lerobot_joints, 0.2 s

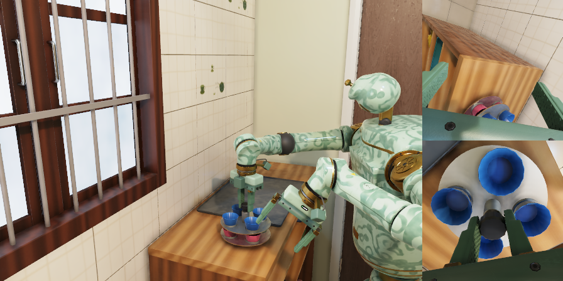R joints 95 -1 -76 68 -145 125 154, 535 42 114, 0 0 -100, -76 65 0, 31. L joints 57 83 -35 141 98 -92 166, 441 313 164, 56 -8 -82, 82 -12 57, 110. Torso joints 262. Base. Camera 505 1149 609, 13 -96 -23, -99 -13 -1
{"right_j1.pos": 95.2, "right_j2.pos": -1.0, "right_j3.pos": -76.4, "right_j4.pos": 67.9, "right_j5.pos": -144.9, "right_j6.pos": 125.5, "right_j7.pos": 153.6, "right_grip.pos": 28, "left_j1.pos": 57.1, "left_j2.pos": 83.0, "left_j3.pos": -35.2, "left_j4.pos": 141.3, "left_j5.pos": 97.7, "left_j6.pos": -92.5, "left_j7.pos": 166.3, "left_grip.pos": 100, "t1.pos": 261.6, "forward.pos": 0.0, "left.pos": 0.0, "turn_left.pos": 0.0}

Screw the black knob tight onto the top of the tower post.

{"right_j1.pos": 95.2, "right_j2.pos": -0.9, "right_j3.pos": -76.3, "right_j4.pos": 68.1, "right_j5.pos": -144.8, "right_j6.pos": 125.5, "right_j7.pos": 153.7, "right_grip.pos": 22, "left_j1.pos": 57.1, "left_j2.pos": 83.1, "left_j3.pos": -35.2, "left_j4.pos": 141.3, "left_j5.pos": 97.7, "left_j6.pos": -92.4, "left_j7.pos": 166.2, "left_grip.pos": 100, "t1.pos": 261.7, "forward.pos": 0.0, "left.pos": 0.0, "turn_left.pos": 0.0}
